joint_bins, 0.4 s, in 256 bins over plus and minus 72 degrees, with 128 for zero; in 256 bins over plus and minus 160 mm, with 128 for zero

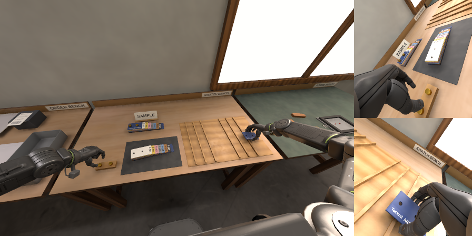R joints 62 74 -98 62 140 -27 -40, 496 -546 25, 0 19 -98, 100 -3 -1, 52, tips 13 6 104, 18 71 105, 4 71 105, -11 71 102, -23 67 92. L joints 94 80 -122 118 63 -29 20, 442 297 95, 0 0 -100, -86 50 0, 17, tips 13 -19 104, 13 -60 105, 5 -37 63, -8 -34 56, -18 -33 51. Torso joints 796. Base. Camera 134 -15 624, 70 -12 -71, -17 -98 0

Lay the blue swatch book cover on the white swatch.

155 135 105 164 72 138 190 118 128 128 128 128 128 128 128 128 128 128 128 128 128 128 128 128 128 128 128 128 128 128 52 128 128 128 128 128 128 128 128 128 128 128 128 128 128 128 129 128 128 128
